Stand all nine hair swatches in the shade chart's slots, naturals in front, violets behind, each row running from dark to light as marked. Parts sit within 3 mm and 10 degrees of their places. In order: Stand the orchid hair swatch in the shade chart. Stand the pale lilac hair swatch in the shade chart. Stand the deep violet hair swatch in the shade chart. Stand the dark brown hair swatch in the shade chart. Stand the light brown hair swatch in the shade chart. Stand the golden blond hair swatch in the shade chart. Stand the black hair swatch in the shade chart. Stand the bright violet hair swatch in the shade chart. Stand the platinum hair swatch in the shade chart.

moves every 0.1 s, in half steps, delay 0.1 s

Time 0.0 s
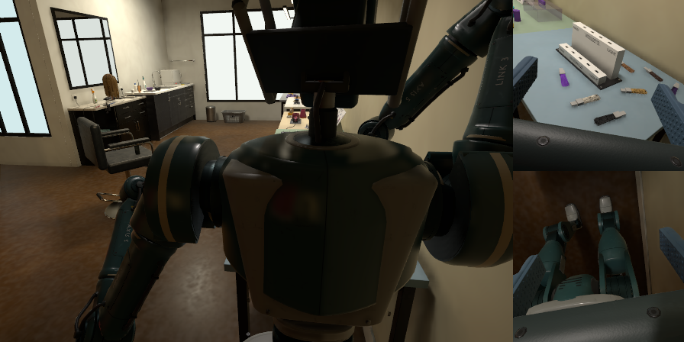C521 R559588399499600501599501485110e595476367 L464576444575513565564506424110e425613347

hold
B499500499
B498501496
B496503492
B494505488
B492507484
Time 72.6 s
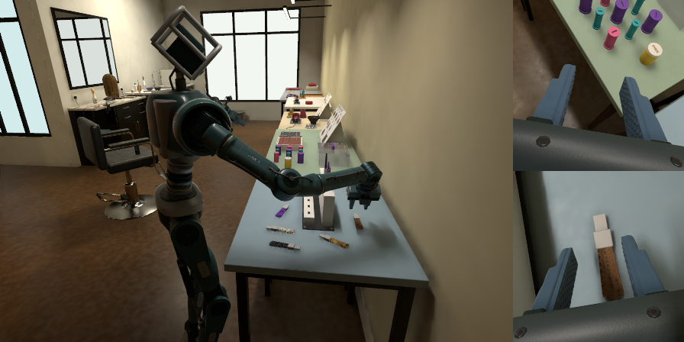C521 R596637501508586550599499486044e519587454 L475586671558562553568500426044e383595633

R502528504500502500500
R501512502
hold
hold
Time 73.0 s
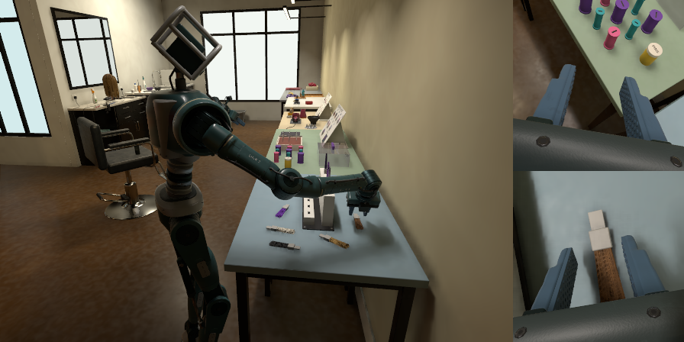C521 R596643502508586550599500484044e519588458 L475586671558562553568500426044e383595633

hold
hold
R501508502
R502518505
R504524509
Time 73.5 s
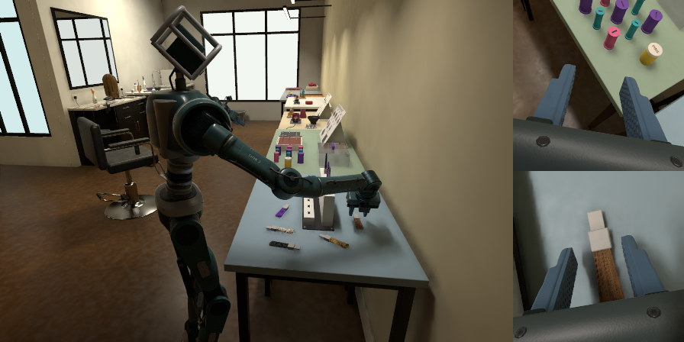C521 R596644502508586550599500484044e519588458 L475586671558562553568500426044e383595633

R504526509497502499500
R503520507
R500510504500500500466
R501504502
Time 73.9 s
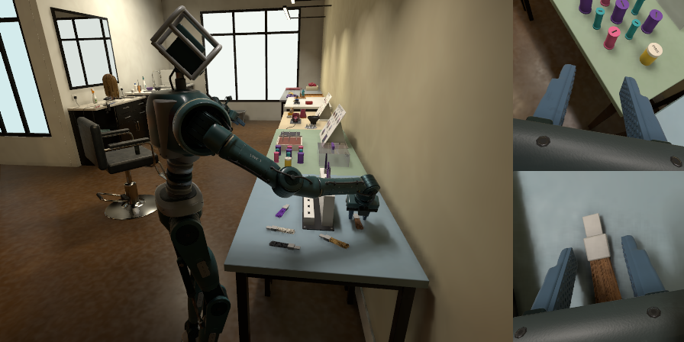C521 R597649504508587549599500483044e520588462 L475586671558562553568500426044e383595633

hold
R500502500
hold
hold
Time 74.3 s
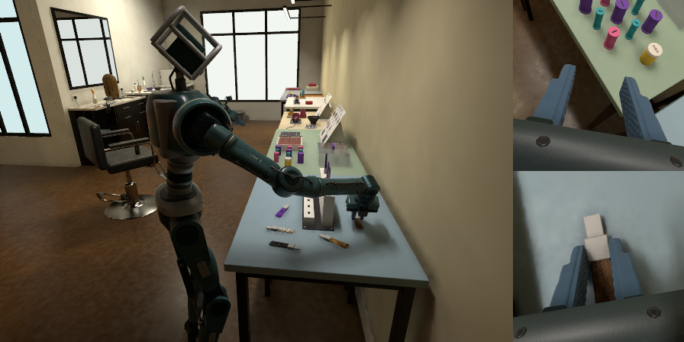C521 R597649504508587549599500484021e520588463 L475586671558562553568500426044e383595633

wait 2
R498482501
R497460499
R493426499
R488398503500498500500
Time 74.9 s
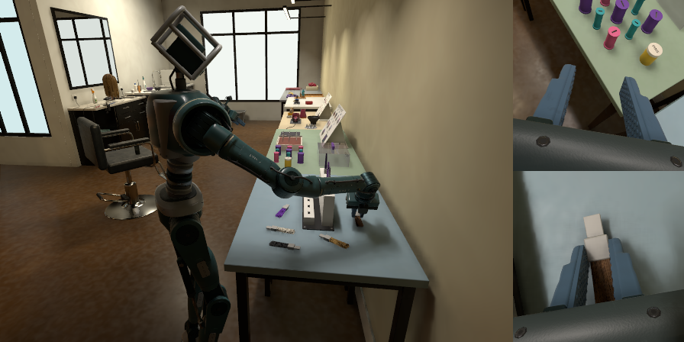C521 R597645504508587549599500484021e520588460 L475586671558562553568500426044e383595633

R485384505499492492500
R479380507497486484500
R473382508495480478500
R469384509493476475500e502470460
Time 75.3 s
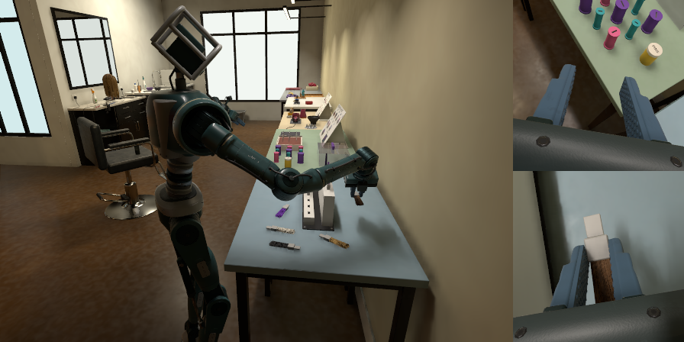C521 R593621505512587548599493489021e519586451 L475586671558562553568500426044e383595633

R464392512491474469500e501472462
R456402515487472466500
R445416520483468462500
R438432523479466457500
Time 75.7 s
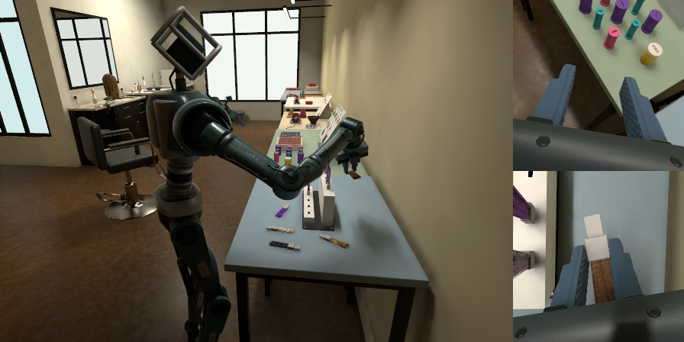C521 R585596508523586545595470509021e519580443 L475586671558562553568500426044e383595633

R433456526473466455500
R430476529471466454500
R430498529467468456500
R434516530461472456500
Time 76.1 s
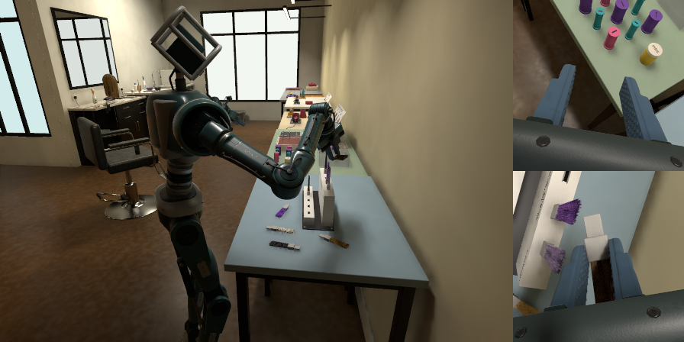C521 R571585514542583536573445541021e517577438 L475586671558562553568500426044e383595633

R440532532457474458500
R446544531456476461500
R455558531452478462500
R464566532450482466500
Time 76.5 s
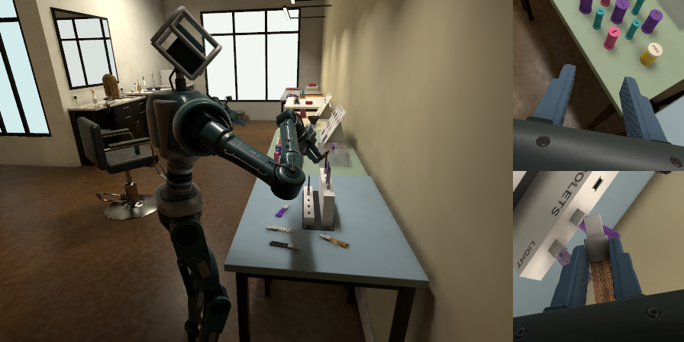C521 R557592521562575520543445571021e518579441 L475586671558562553568500426044e383595633

R475572531450486468500
R484580529451488469500
R492586526450492472500
R498586521452494476500
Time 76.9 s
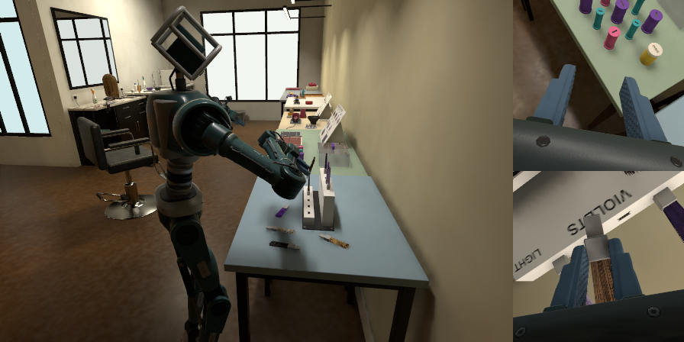C521 R551609528579562501522470593021e520586455 L475586671558562553568500426044e383595633

R503574516461496482500
R506560508470498487500
R506544504481500493500
R504528500494500496500
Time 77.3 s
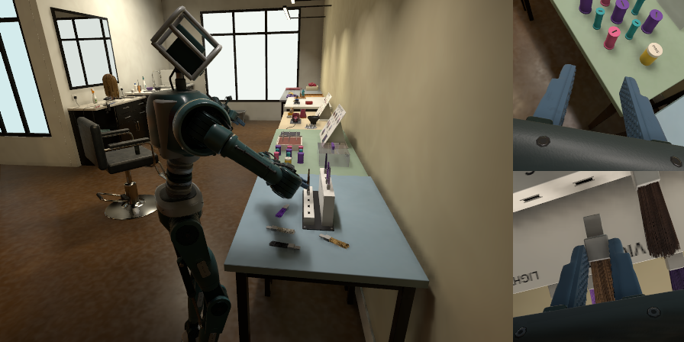C521 R551625531587547487517497599021e519591467 L475586671558562553568500426044e383595633

R502512499
R500504500
hold
hold
R500504500498500501500
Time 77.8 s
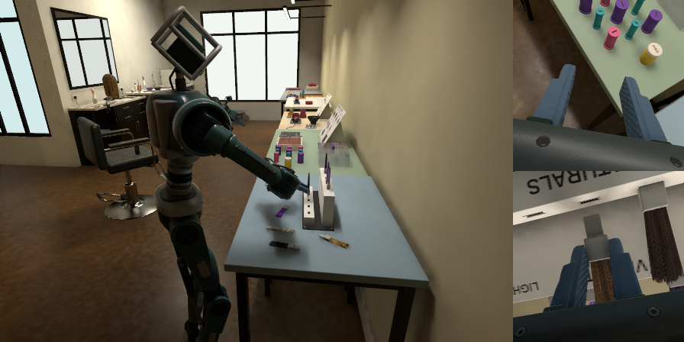C521 R552629532588545485517500599021e518592468 L475586671558562553568500426044e383595633

R500508500
R500510500
R500510500
R504512500
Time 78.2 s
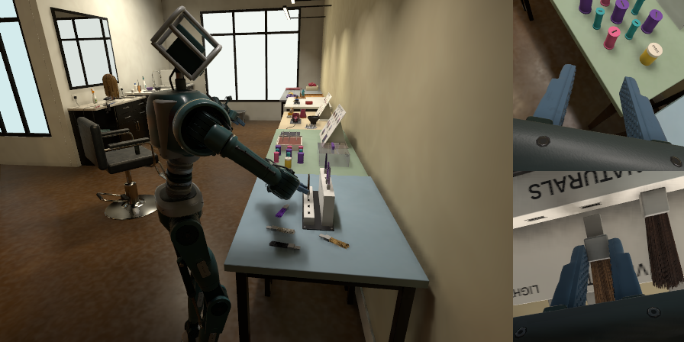C521 R552630532588545485517501599021e518593468 L475586671558562553568500426044e383595633

R507514501
R504516500
R500514500
R500508500
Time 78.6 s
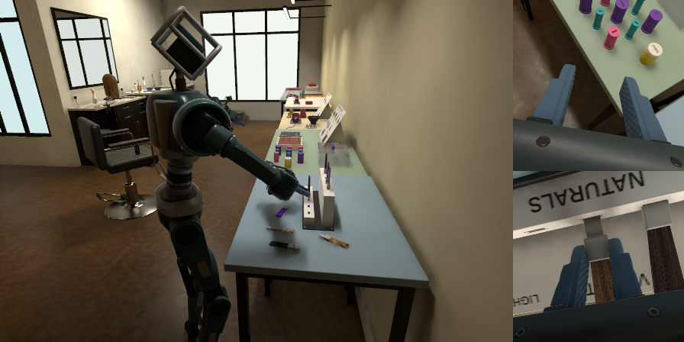C521 R553634532588545485517501599021e517594468 L475586671558562553568500426044e383595633

hold
hold
hold
R500506500
R500512500
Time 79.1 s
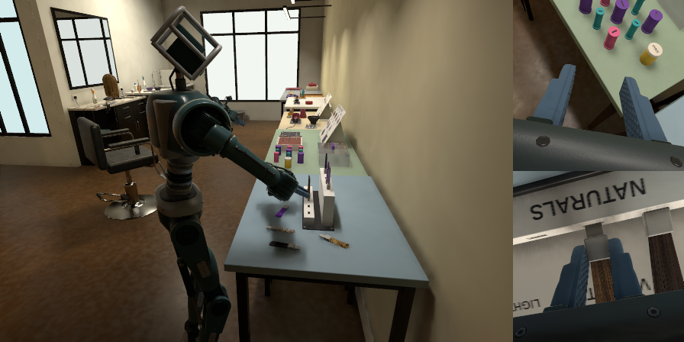C521 R553635532588545485516501599021e517594468 L475586671558562553568500426044e383595633

R500514500
R500512500
R500510500
R500506500500500500517
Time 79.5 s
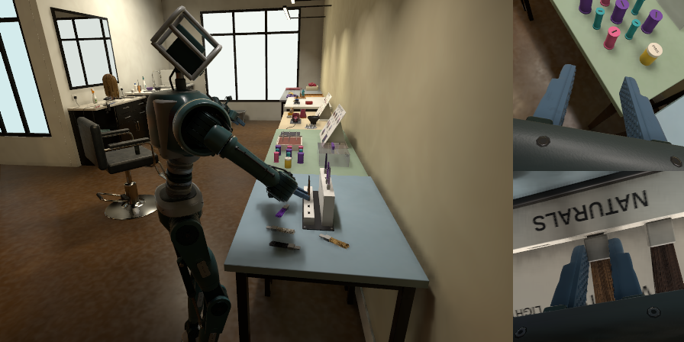C521 R553637532588545485517501599021e516595469 L475586671558562553568500426044e383595633

hold
hold
hold
hold
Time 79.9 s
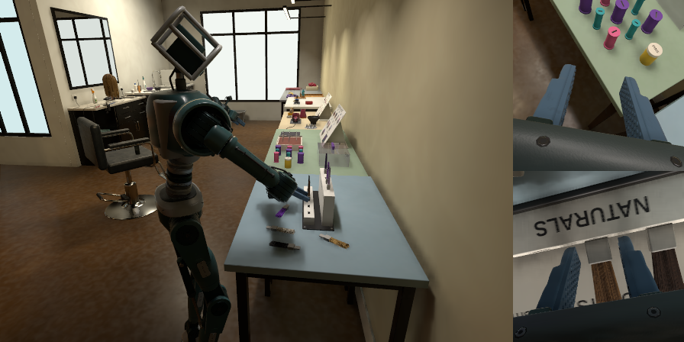C521 R553638532588545485517501599038e516595469 L475586671558562553568500426044e383595633

hold
R486490502501500502500
R469478499502500505506
R452472482509500520500
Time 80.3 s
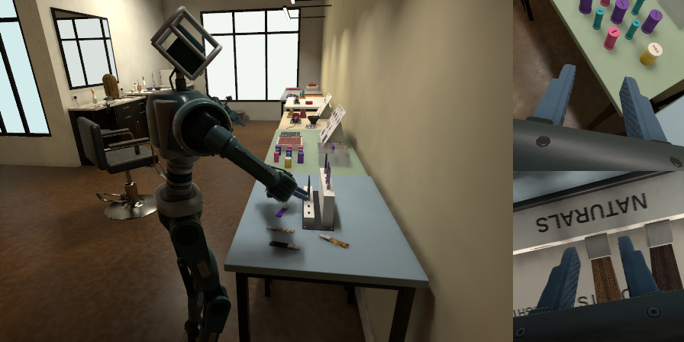C521 R550636532587546485517500599039e516595469 L475586671558562553568500426044e383595633

R446472458516502536500
R467486431521504547500
R492504414523506551500
R505512404523510551500
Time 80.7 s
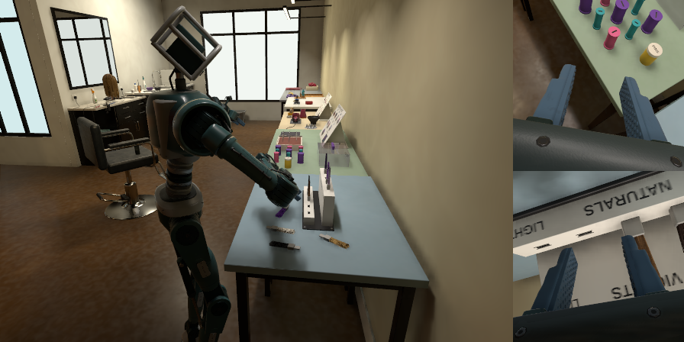C521 R542632521570571492519492598044e516593455 L475586671558562553568500426044e383595633

R507510403521512552500
R509506404520516550500
R512502405518518549500
R516498405518520549500
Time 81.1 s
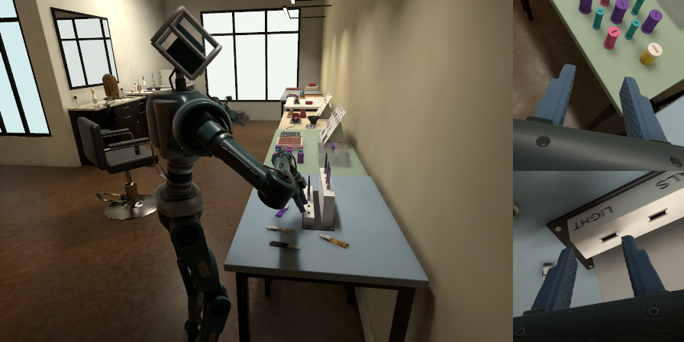C521 R544634499538593500534486593044e509580429 L475586671558562553568500426044e383595633

R523496409518522549500
R532492415515524548500
R544492423513524549500
R552502439512524545500
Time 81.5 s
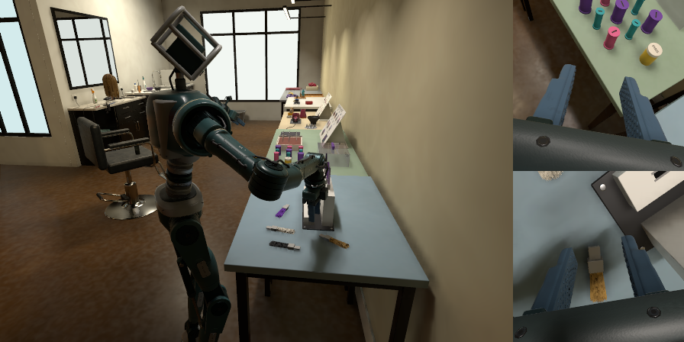C521 R551632479503600509554491583044e503567416 L475586671558562553568500426044e383595633

R550514456510522537500
R537536475506514524500
R523550488503506512500
R509546496
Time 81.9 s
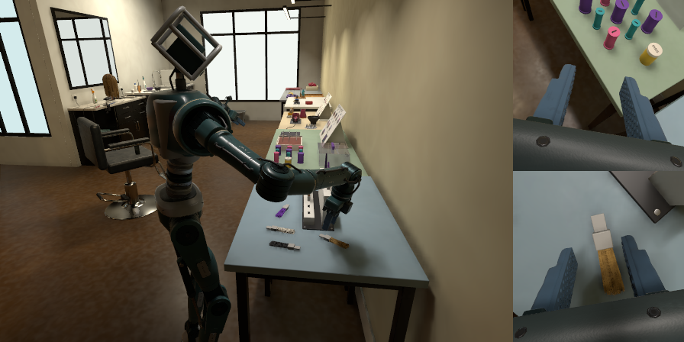C521 R560637470481597517566499575044e507571421 L475586671558562553568500426044e383595633

R502530499
R500514500
R500504500
hold
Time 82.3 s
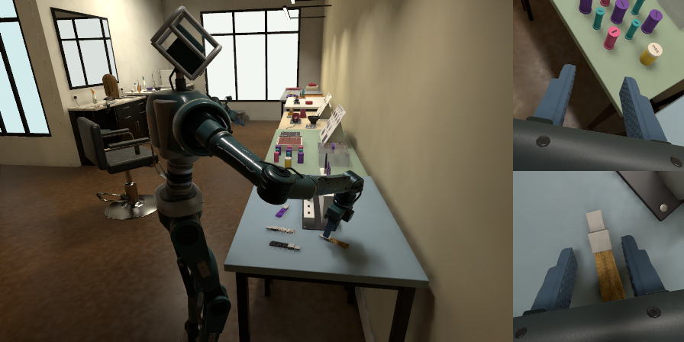C521 R561643470481597517566500575044e508574424 L475586671558562553568500426044e383595633

hold
R499510503
R499520503
R498526505500498500500e505502506
R496528506e503506507
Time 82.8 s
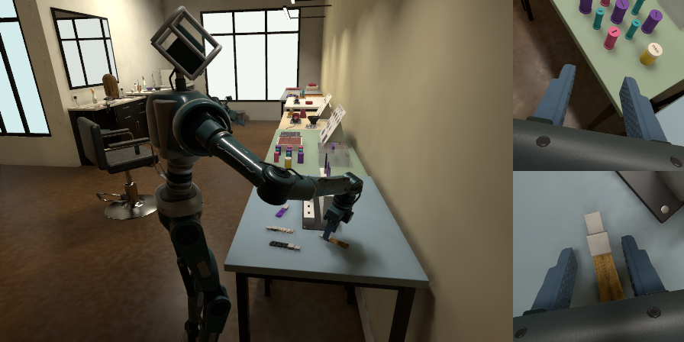C521 R561645470481597517566500575044e509575425 L475586671558562553568500426044e383595633

R497522503500498500500e501508506
R498512501500498500466
R500506500
hold
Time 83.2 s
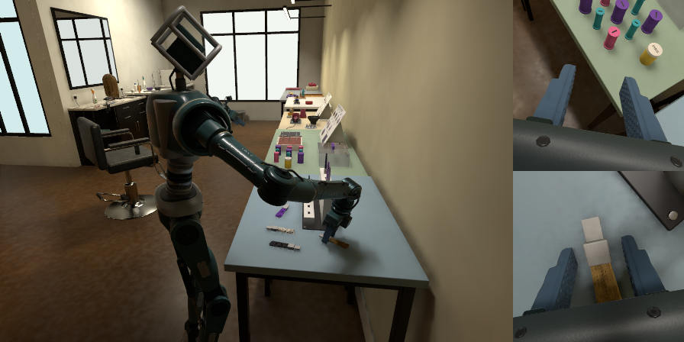C521 R560650471480597517565500576042e509576426 L475586671558562553568500426044e383595633

hold
hold
hold
hold
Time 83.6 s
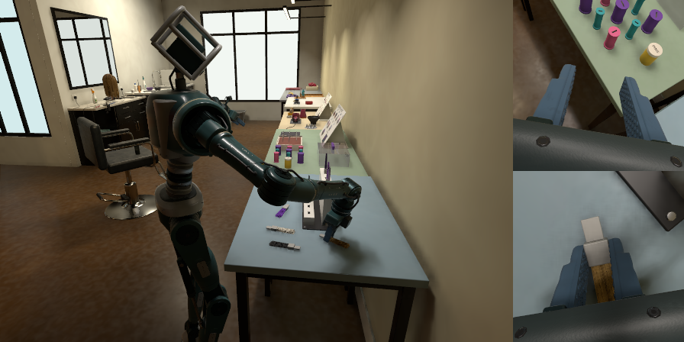C521 R560650471481597517565500576021e509576426 L475586671558562553568500426044e383595633

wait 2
R498484501499500498500
R498462501499498492500
R496432506498494477500
R492414512497490464500
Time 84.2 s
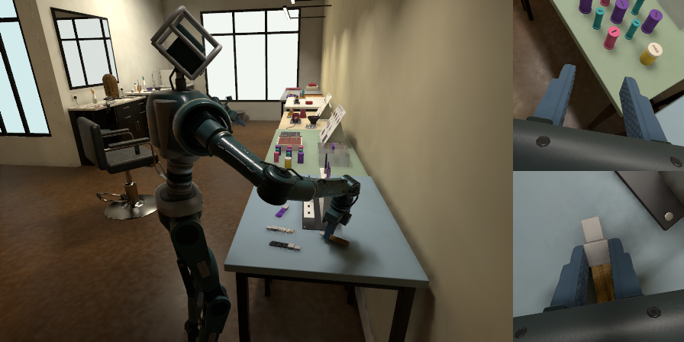C521 R560646471483597516565498576021e508574424 L475586671558562553568500426044e383595633

R485410520496486451500
R482418528492484444500
R479430536489484441500
R480440544488484440500
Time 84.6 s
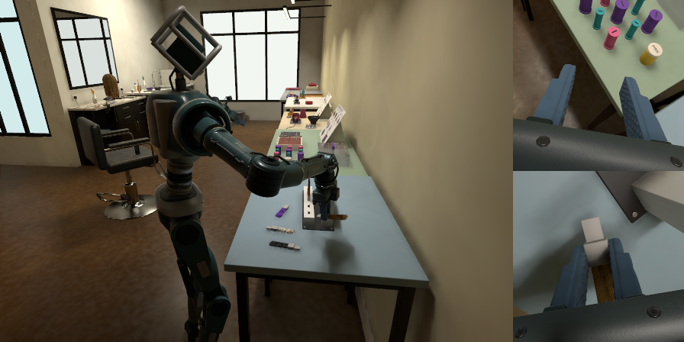C521 R557627476517598511553481583021e501562413 L475586671558562553568500426044e383595633

R482452552485484437500
R484464558479486435500
R487474563476490436500
R488484571472492438500
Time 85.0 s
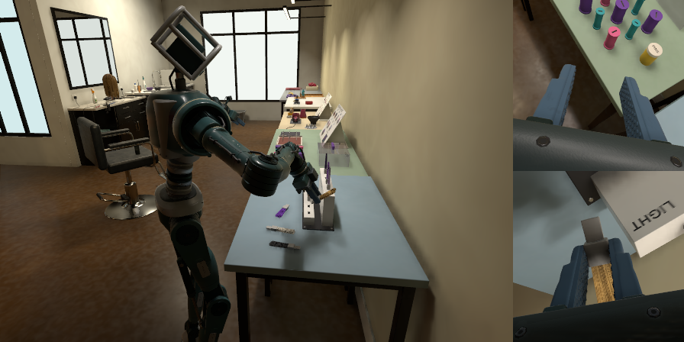C521 R553616487560580504530473591021e500564413 L475586671558562553568500426044e383595633

R491498577469496441500
R491512583469500446500
R491528583468502453500
R493538578469502459500
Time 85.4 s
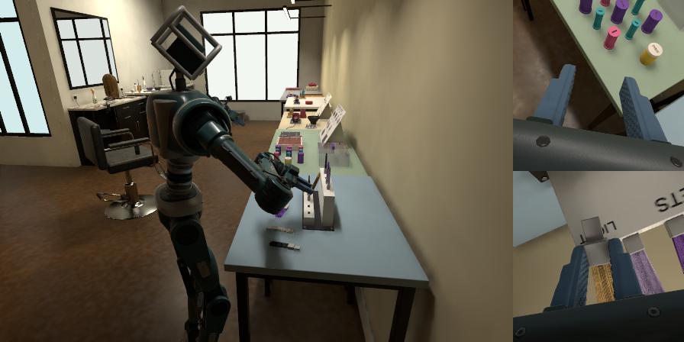C521 R550616504588547492517484597021e508587434 L475586671558562553568500426044e383595633

R500544559475502469500
R505546540484502479500e484544558
R505540520491502489500e477534528
R503528507e481520506
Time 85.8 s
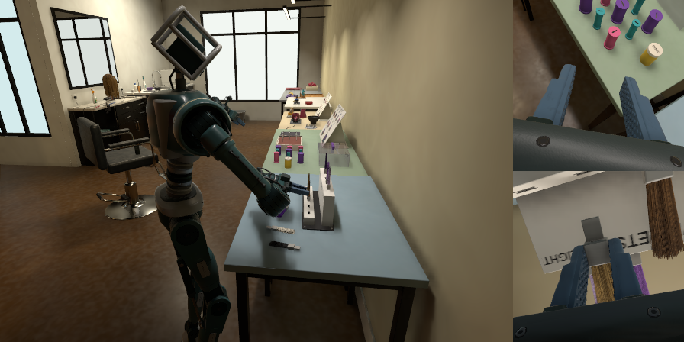C521 R550625517596522483517499599021e508601454 L475586671558562553568500426044e383595633

R503512501
R502504499
hold
hold
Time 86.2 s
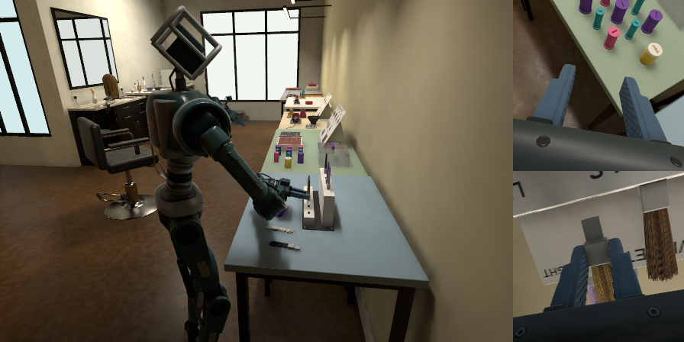C521 R550629518596520483517501598021e505603455 L475586671558562553568500426044e383595633

R499502498502498499500
R499506498
R497510499
R500510500500498500500
R504514500
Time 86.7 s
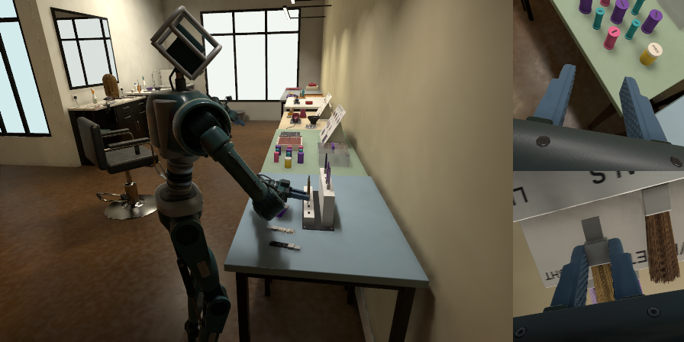C521 R550630518597520484516500599021e505604454 L475586671558562553568500426044e383595633

R510516498
R506516499
R503514501
hold
